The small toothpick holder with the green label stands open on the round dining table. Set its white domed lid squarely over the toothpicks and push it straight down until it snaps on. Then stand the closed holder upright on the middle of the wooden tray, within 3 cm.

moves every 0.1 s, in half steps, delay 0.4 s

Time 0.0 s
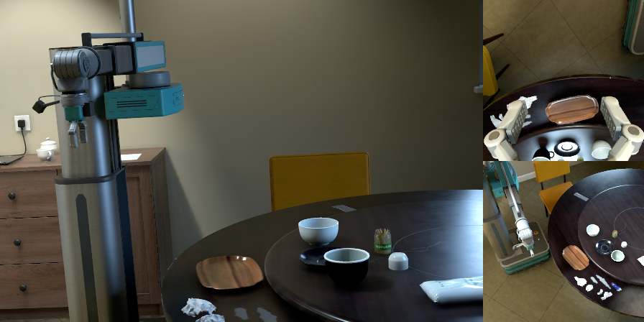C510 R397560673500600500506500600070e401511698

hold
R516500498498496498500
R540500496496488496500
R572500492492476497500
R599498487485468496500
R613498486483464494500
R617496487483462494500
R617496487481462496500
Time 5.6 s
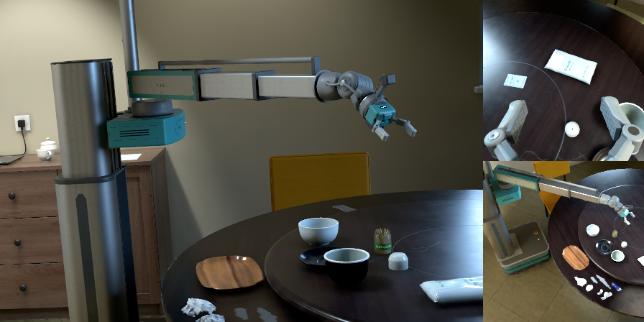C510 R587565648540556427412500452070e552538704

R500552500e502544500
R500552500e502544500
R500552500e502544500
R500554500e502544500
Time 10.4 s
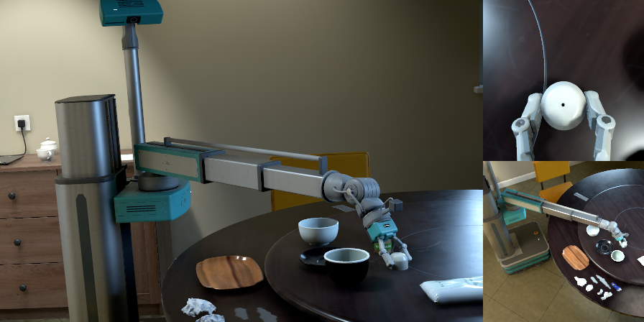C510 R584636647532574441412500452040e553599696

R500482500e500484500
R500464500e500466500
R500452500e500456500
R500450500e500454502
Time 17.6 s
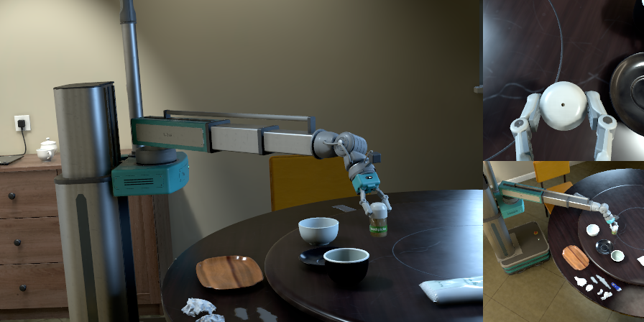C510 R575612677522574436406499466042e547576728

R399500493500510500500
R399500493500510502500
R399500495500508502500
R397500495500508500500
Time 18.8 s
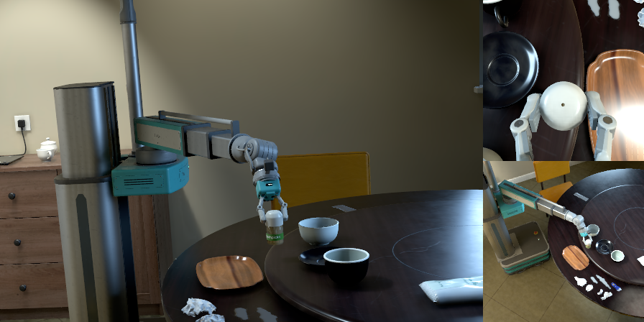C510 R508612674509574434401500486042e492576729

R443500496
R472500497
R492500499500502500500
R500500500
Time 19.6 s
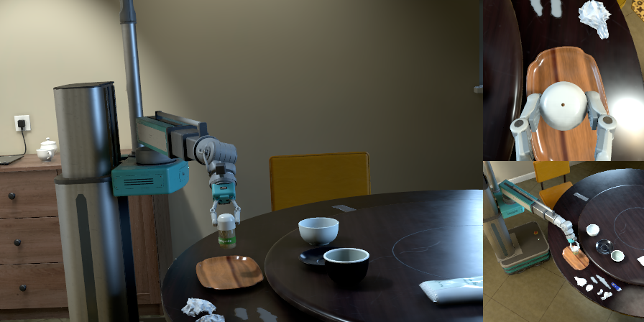C510 R484613673504574433400500494042e473576729

R500534500e500532500
R500548500e500544498
R500556500e502546496
R500556500e502544496
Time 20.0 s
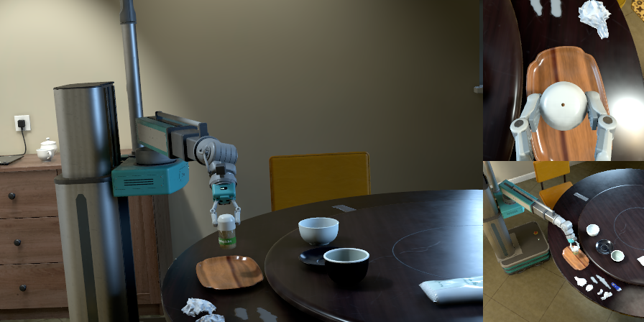C510 R484614673504574433400500494042e473578729

R500554500e502544498
R500546500e500544502
R500532500e499538506
hold
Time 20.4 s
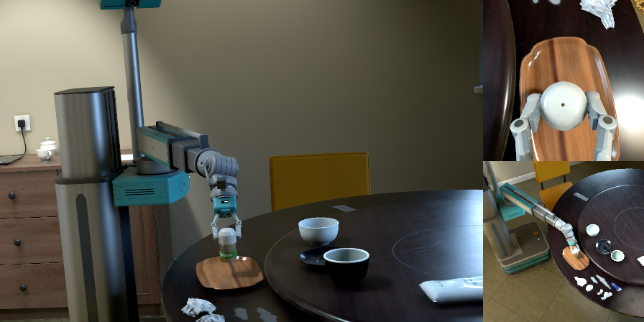C510 R484624673504575434400500494042e473587729

hold
hold
hold
R500500500500500500528
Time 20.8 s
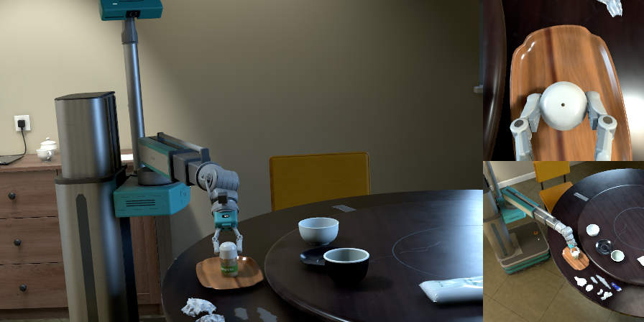C510 R484631673504574433400500494042e473595729

hold
hold
hold
hold
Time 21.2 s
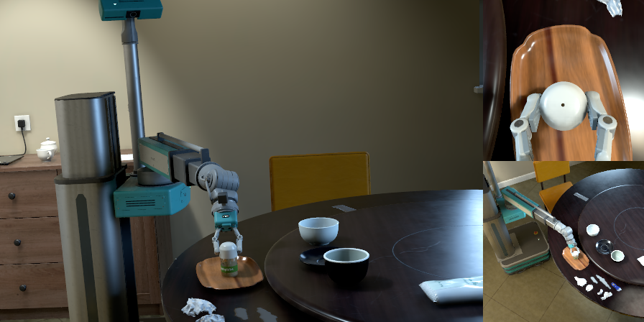C510 R484631673504574433400500494043e473595729

hold
hold
hold
R500496500
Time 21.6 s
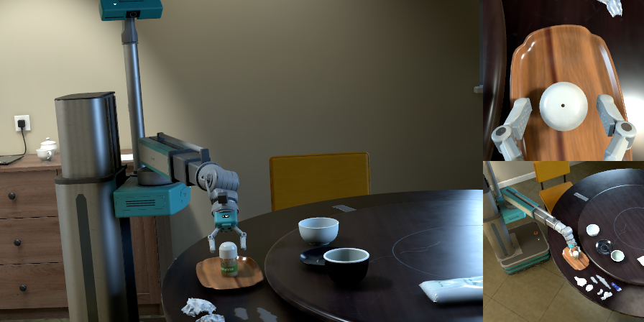C510 R484631673504574433400500494069e473595729

R500486500e500488500
R500470500e500472500
R500454500e500460502
R500444500e500454504
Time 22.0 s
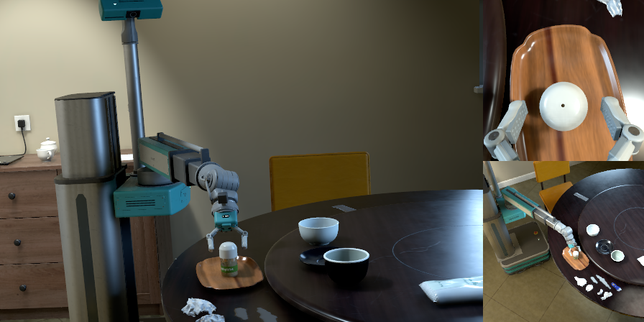C510 R484631673504574433400500494070e473594729

R500442500e500454504
R500444500e500456504
R500446500e500456502
R500456500e500456498
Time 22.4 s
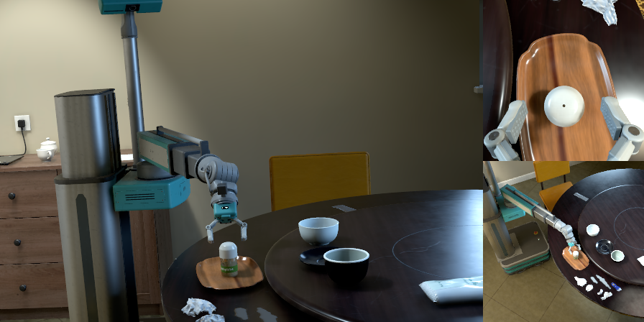C510 R484622673504574432400500494070e473587730

R500470500e501466494
hold
hold
hold
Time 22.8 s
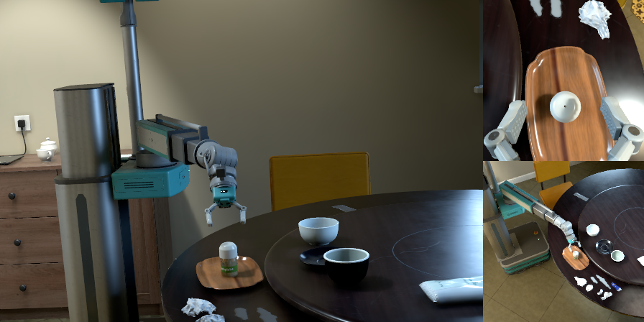C510 R484612673504574432400500494070e473577730

hold
hold
hold
hold
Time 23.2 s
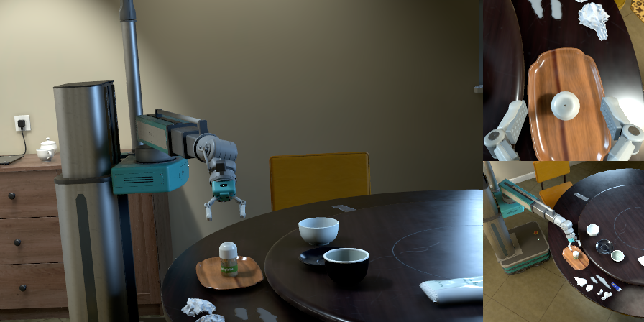C510 R484611673504574433400500494070e473575729

hold
hold
hold
hold
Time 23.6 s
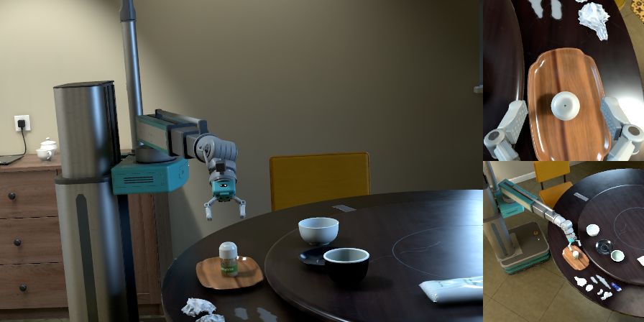C510 R484611673504574433400500494070e473575729

hold
hold
hold
hold
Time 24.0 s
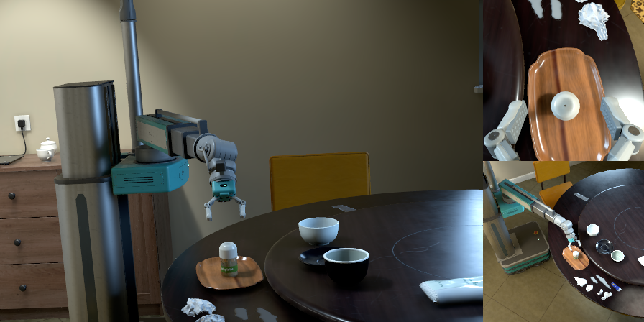C510 R484611673504574433400500494070e473575729

hold
hold
hold
hold
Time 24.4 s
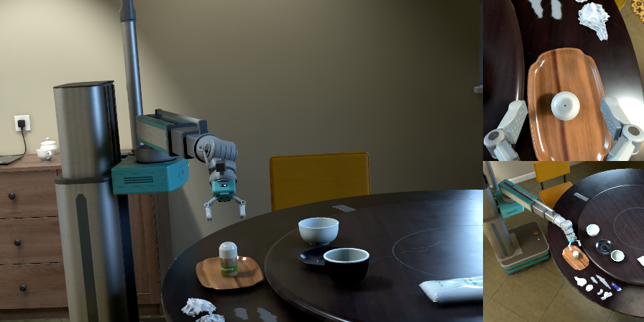C510 R484611673504574433400500494070e473575729

hold
